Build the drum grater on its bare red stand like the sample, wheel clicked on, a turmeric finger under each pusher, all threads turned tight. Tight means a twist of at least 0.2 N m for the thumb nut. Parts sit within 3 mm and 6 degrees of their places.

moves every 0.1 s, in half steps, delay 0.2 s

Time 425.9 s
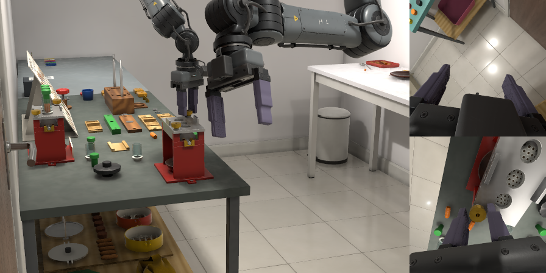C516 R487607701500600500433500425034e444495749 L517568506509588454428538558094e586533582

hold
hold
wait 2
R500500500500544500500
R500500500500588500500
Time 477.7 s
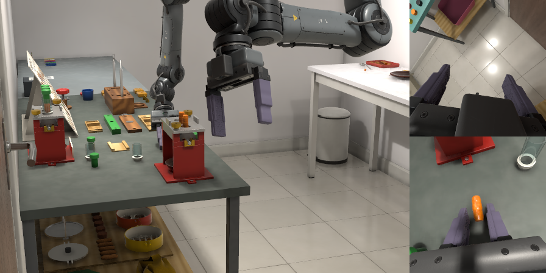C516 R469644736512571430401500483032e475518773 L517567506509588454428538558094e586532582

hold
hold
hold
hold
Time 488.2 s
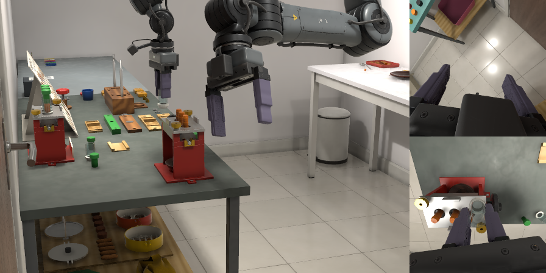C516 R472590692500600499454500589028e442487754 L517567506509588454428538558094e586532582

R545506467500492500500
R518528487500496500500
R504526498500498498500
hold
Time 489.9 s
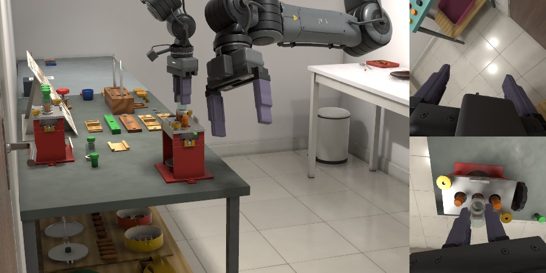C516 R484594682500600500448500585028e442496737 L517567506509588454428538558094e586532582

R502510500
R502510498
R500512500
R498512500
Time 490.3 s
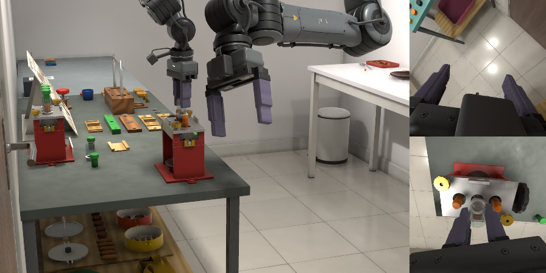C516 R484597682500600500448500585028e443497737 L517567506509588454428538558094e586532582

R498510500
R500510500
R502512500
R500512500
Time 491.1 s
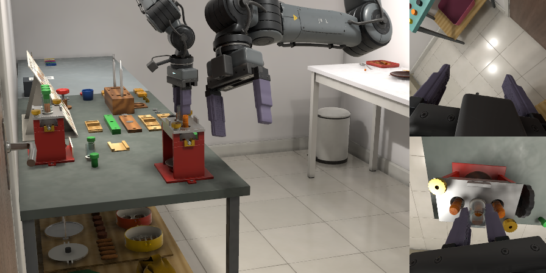C516 R484602682500600500448500585028e444500737 L517567506509588454428538558094e586532582

hold
R500500500500500500510
R500500500500500500509
hold
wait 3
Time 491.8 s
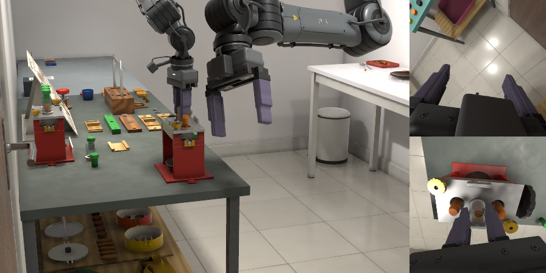C516 R484602682500600500448500585028e444500737 L517567506509588454428538558094e586532582

hold
hold
R500478500500496500500
R500452500500494500507e486474494
R498424500500490500500
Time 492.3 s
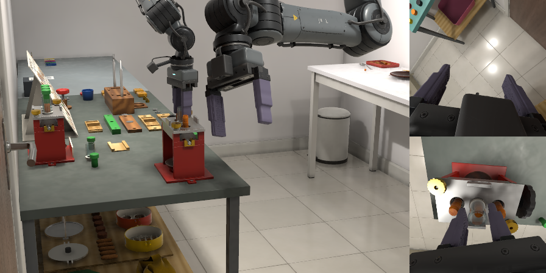C516 R484602682500600500448500585037e444500737 L517567506509588454428538558094e586532582

R490410504500486500500
R459446517500484500500
R427498530502482500500
R411536537502482500500
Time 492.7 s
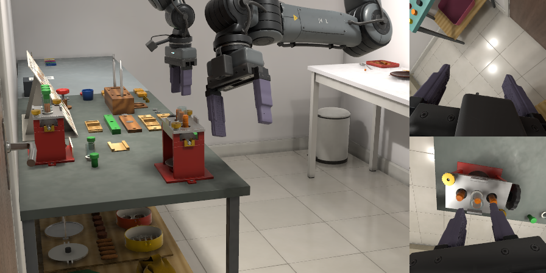C516 R482586683500600499440501580044e440492737 L517567506509588454428538558094e586532582

R407554537500482500500
R407560539500484500500
R405560539500484500500
R405560537498484500500e505496518
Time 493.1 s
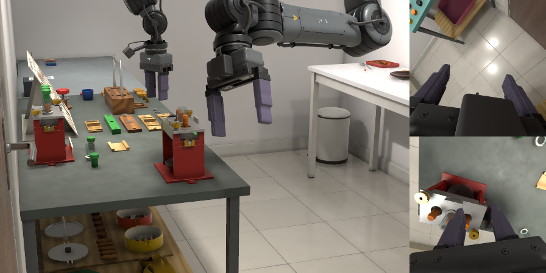C516 R463594691500600500430500572044e441487750 L517567506509588454428538558094e586532582

R407560537498486500500
R407560535500486502500
R407560535500484502500
R407560537500484500500
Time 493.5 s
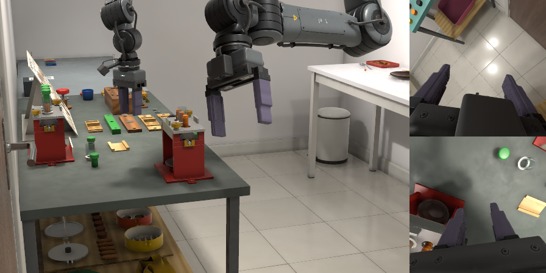C516 R442607699501600500423500563044e442487754 L517567506509588454428538558094e586532582

R407560539500484500500
R411556535498486502500
R419552533498486502500
R437540526500490502500
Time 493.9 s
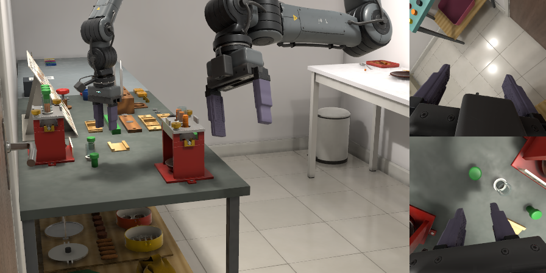C516 R422621707501600500416500554044e443492750 L517567506509588454428538558094e586532582

R456526515500494502500
R478512507
R494504504
hold
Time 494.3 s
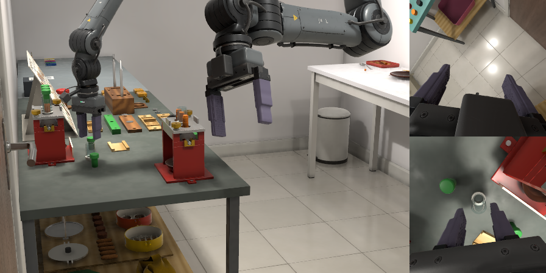C516 R410628712500600499412500548044e444498742 L517567506509588454428538558094e586532582

hold
R500520500
R502540500
R506544498
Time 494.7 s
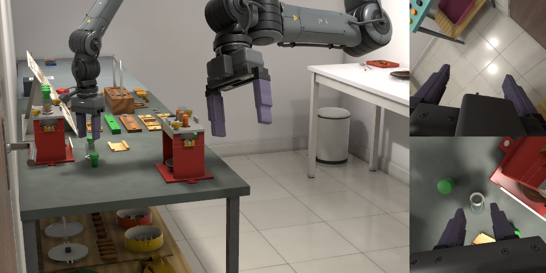C516 R409629712500600499412500548044e444499741 L517567506509588454428538558094e586532582

R502538498
R500522500
R500508500
hold
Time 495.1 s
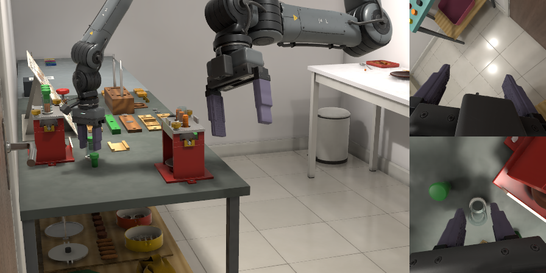C516 R410638712500600500412500548044e448506735 L517567506509588454428538558094e586532582

R500500500500500500479
hold
hold
hold
hold
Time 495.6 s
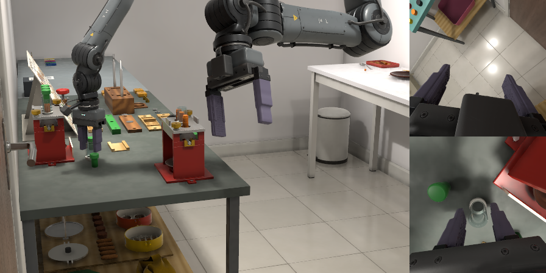C516 R410638712500600500412500548044e448507734 L517567506509588454428538558094e586532582

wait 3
R500500500500500500495
hold
hold
R516488494500496500500
R533472483500494500500
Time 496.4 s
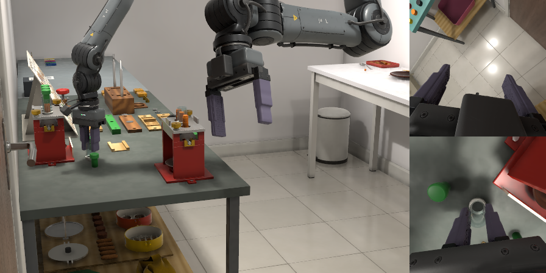C516 R410638712500600500412500548028e448507734 L517567506509588454428538558094e586532582

R553454474502490500500
R569442464500488498500
R579436460500486498500
R583432459500486498500e483454527
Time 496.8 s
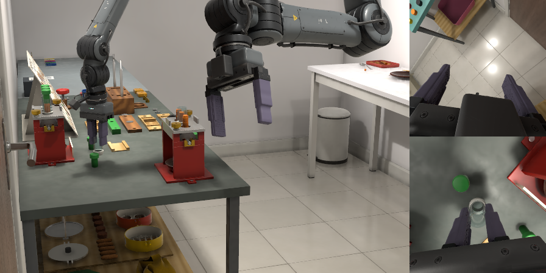C516 R419631707499600500410499543028e445501740 L517567506509588454428538558094e586532582

R585432457500486500500
R585432457500486500500
R587434457500486498500
R585432455500486498500
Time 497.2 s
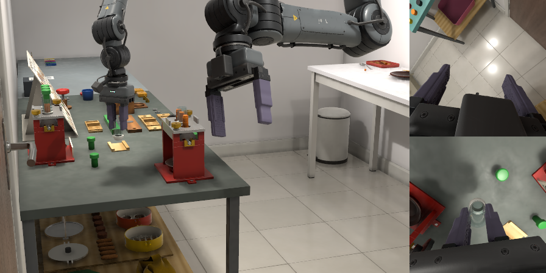C516 R437616698499600500406499533028e442491747 L517567506509588454428538558094e586532582

R583432455500486498500
R583434457500484498500
R585434459502484500500
R585434457502486500500e486488446
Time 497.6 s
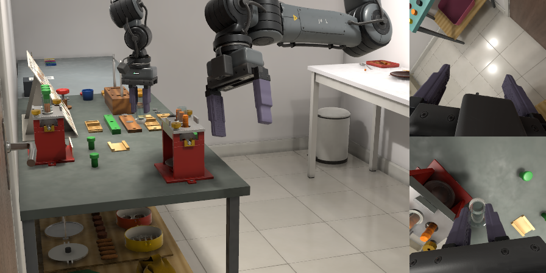C516 R455601689500600499403500522028e440486747 L517567506509588454428538558094e586532582

R585436455500484498500e490490434
R585442457500480500500e492494424
R583472459502480500500
R575506462502482500500
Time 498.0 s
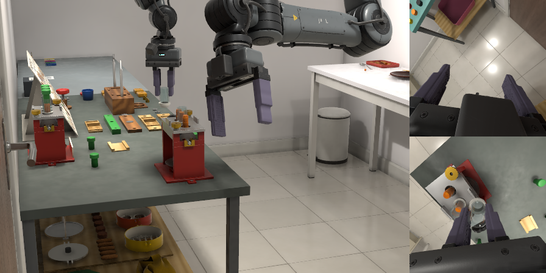C516 R474586679500600499401500510028e437484737 L517567506509588454428538558094e586532582

R547528475500486500500
R520536491500492498500
R504524500
hold
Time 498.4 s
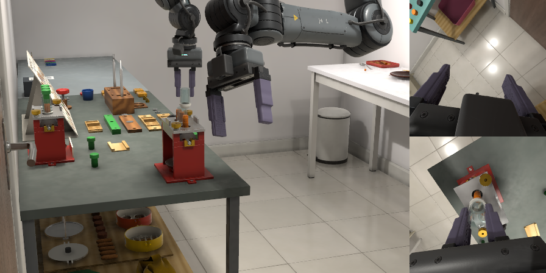C516 R487589673500600501400500497028e439490720 L517567506509588454428538558094e586532582

R498500500
hold
hold
hold
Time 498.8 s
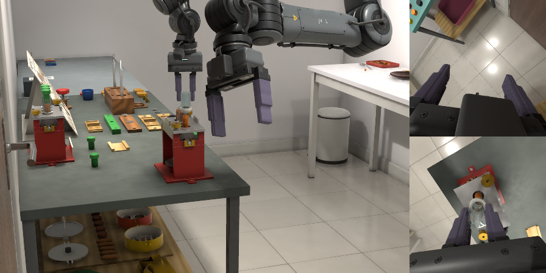C516 R487590673500600500400500497028e439490721 L517567506509588454428538558094e586532582

R500502500
R498506500
R498510500
R498510500
R500510500
R500512500
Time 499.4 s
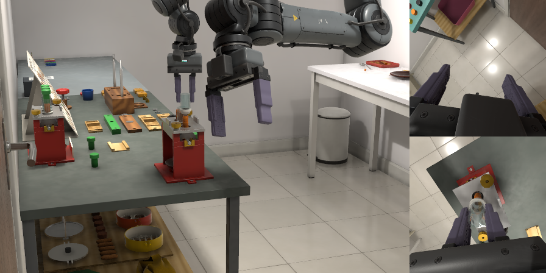C516 R486591673500600500400500497028e440491721 L517567506509588454428538558094e586532582

R500512500
R500510500
R500510500
R500512500
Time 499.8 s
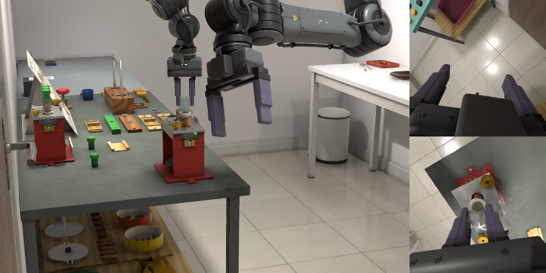C516 R486594673500600500400500497028e440492721 L517567506509588454428538558094e586532582

R500512500
R500512500
R500512500
R500510500
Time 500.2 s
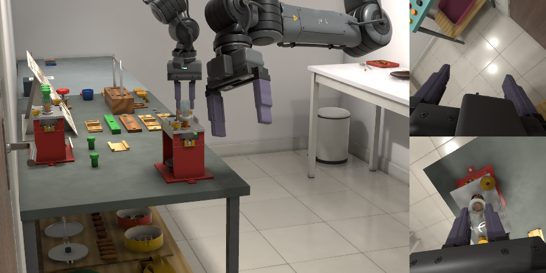C516 R486596673500600500400500497028e441493721 L517567506509588454428538558094e586532582

R500510500
R500510500
R500512500
R500512500
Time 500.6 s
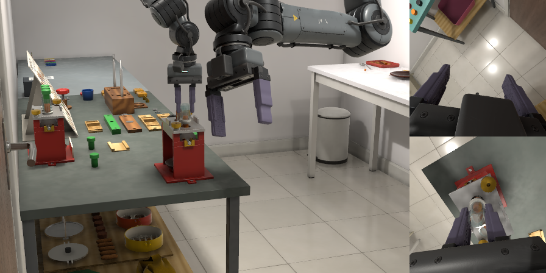C516 R486599673500600500400500497028e441495721 L517567506509588454428538558094e586532582

R500510500
R500510500
R500508500
hold
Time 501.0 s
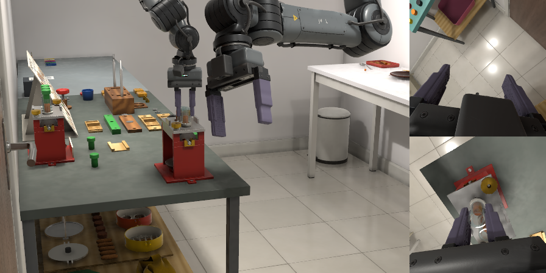C516 R486601673500600500400500497028e442496721 L517567506509588454428538558094e586532582

R500502500
hold
hold
R500500500500500500510
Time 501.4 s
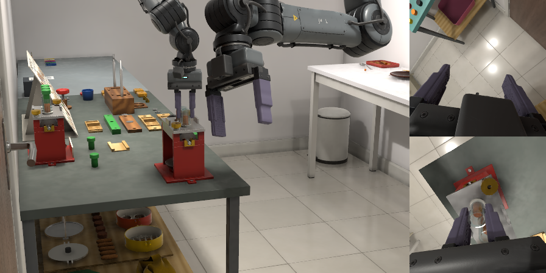C516 R486602673500600500400500497028e442497721 L517567506509588454428538558094e586532582

R500500500500500500509
hold
hold
hold
hold
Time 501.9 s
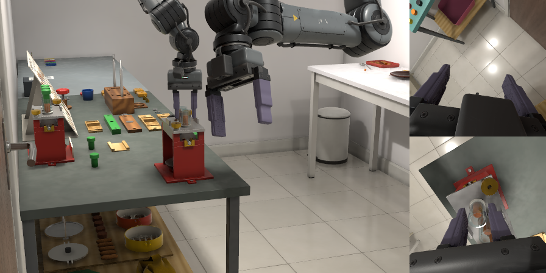C516 R486603673500600500400500497037e442497721 L517567506509588454428538558094e586532582

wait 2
R500478500
R500452500500500500507
R498422500
R500410510
R497442544
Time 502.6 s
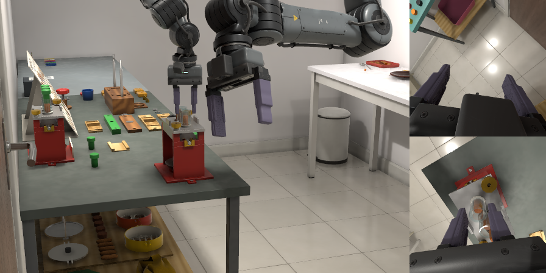C516 R487597673500600500400500497037e441494721 L517567506509588454428538558094e586532582

R497490582e492482576
R497528602500500500500e503496600
R495546604
R495554604
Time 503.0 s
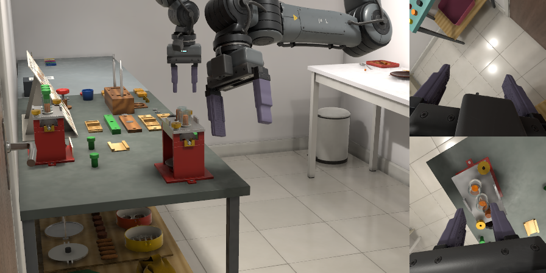C516 R486586682500600500400500497044e438487730 L517567506509588454428538558094e586532582

R495554606
R495554604e544500621
R493554604e550494617
R493554604e555492604
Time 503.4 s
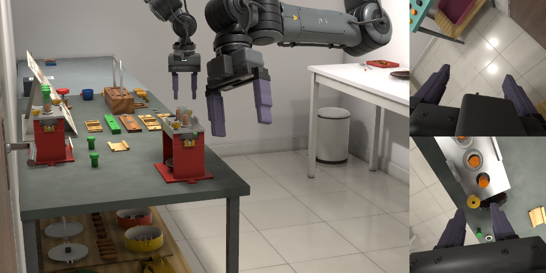C516 R485597705500600500400500497044e443488755 L517567506509588454428538558094e586532582

R493554602e551488584
R495554602e544488567
R495552602e540490553
R493552604
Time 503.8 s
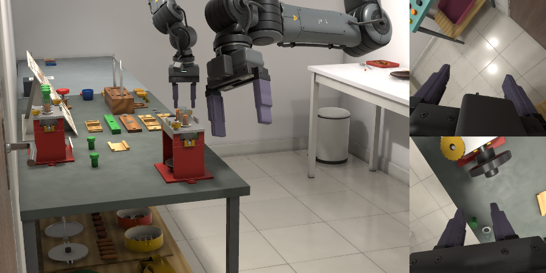C516 R484609728500600500400500498044e454486777 L517567506509588454428537558094e586532582

R493552602
R495550596e525506521
R497546590e520510515
R496536570e512510508
